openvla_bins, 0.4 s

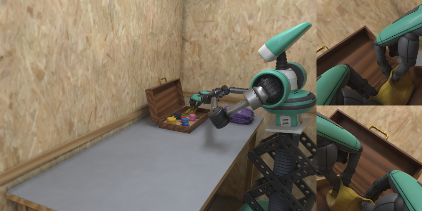R 273 -12 2322, -58 79 20, -81 -58 -6, 0, tips 19 43 123, 21 59 127, 8 54 125, -10 43 56, -22 41 51. L 241 6 2260, -33 68 66, 53 71 -46, 0, tips 17 -37 125, 25 -51 126, 5 -46 125, -10 -43 56, -22 -42 51. Base. Camera 690, 2 -96 -26

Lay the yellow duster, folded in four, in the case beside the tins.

138 145 127 124 130 119 0 128 128 128 128 128 128 128 128 128 128 128 128 128 128 128 138 145 127 124 130 119 0 128 128 128 128 128 128 128 128 128 128 128 128 128 128 128 128 128 128
